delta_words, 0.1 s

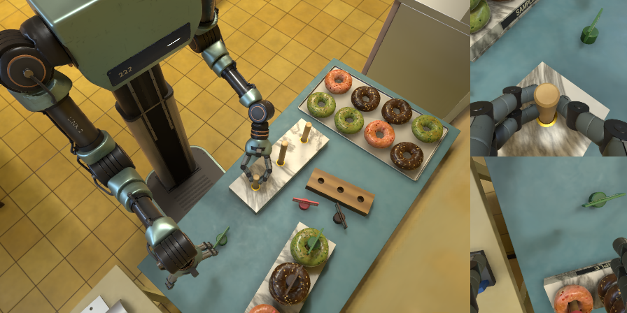R -147 961 131, 0 100 0, 76 0 65, 126, tips 0 -75 146, 12 74 147, -12 74 147. L 40 1086 442, -8 70 -71, -99 1 13, 13, tips 0 15 144, 12 -16 146, -12 -16 146. Base. Camera 1190, -3 90 44, 100 3 0

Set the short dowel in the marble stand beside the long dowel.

R right 0 L left 1 down 5 away 1 tipaway 0 close 13t500478489i500518492m500519492 B500500500
